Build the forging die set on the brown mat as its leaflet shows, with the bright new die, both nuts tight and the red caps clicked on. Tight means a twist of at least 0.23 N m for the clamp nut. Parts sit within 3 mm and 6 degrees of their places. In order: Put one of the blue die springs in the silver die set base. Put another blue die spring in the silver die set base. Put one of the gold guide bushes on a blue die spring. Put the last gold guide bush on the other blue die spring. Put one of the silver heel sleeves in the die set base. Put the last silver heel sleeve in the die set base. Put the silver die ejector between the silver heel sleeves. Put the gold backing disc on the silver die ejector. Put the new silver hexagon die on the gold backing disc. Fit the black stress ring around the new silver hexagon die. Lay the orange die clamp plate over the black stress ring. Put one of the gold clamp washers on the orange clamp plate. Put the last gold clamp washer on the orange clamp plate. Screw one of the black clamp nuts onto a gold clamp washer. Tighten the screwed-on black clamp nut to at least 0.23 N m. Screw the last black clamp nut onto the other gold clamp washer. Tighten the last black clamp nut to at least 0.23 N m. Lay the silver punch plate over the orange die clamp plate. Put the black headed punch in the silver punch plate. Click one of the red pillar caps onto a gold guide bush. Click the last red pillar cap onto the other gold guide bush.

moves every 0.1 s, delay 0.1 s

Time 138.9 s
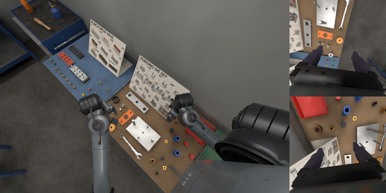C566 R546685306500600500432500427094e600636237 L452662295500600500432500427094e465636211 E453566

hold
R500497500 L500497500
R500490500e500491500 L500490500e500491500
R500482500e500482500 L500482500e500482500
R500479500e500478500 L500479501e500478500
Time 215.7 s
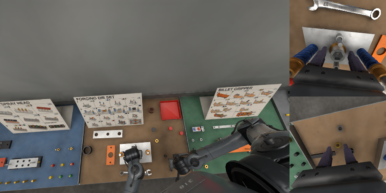C569 R549741226500600500400500494038e614634263 L484737239500600500400500503072e472647159 E471569

L499485500
L498471501
L493460501500501500500
L490454501500503500500
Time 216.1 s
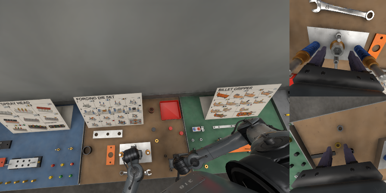C569 R549741227500600500400500494038e614634263 L483725239500600500400500503072e464647158 E471569

L486452500500504500500
L481456500499506500500
L469473501499512500500
L456490503500520500500
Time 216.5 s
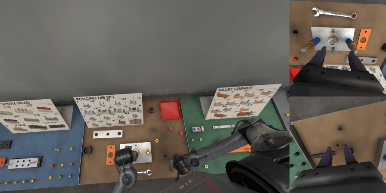C569 R549741227500600500400500494038e614634263 L474708240500600500401500515072e448646158 E471569

L450500502500525500500
L448502503500527500500
L447506503500529500500
L448511502500530501500
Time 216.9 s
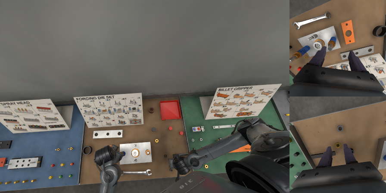C569 R549741227500600500400500494038e614634263 L452708241501600500415501553072e462646153 E471569

L451517502500530501500
L451520503500529501500
L453523503500528501500
L454524502500527501500
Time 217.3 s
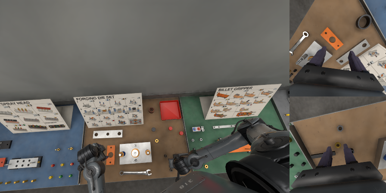C569 R549741227500600500400500494038e614634263 L431717243500600500446500584072e470648162 E471569

L455525502500525500500
L455524502500523500500
L455523502501521501500e481504525
L456523502501518501500e477502523
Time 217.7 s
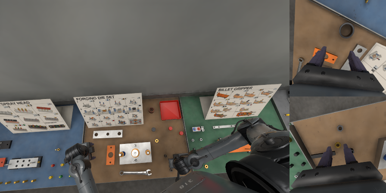C569 R549741226500600500400500494038e614634263 L411728243500600500480500598072e464650174 E471569

L464519502500513500500e476501519
L473513502500509500500
L486507501
hold
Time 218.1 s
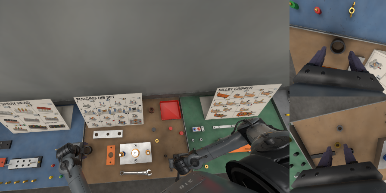C569 R549741227500600500400500494038e614634263 L399734244501600500494500600072e456650181 E471569

L500500499500500501500
hold
hold
L502511500
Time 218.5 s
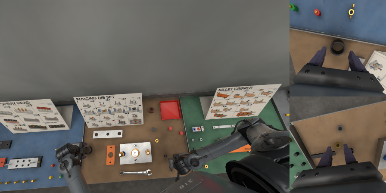C569 R549741227500600500400500494038e614634263 L399734244500600500494500600072e456650180 E471569

L503523499
L503526499
L501521500
L500512500
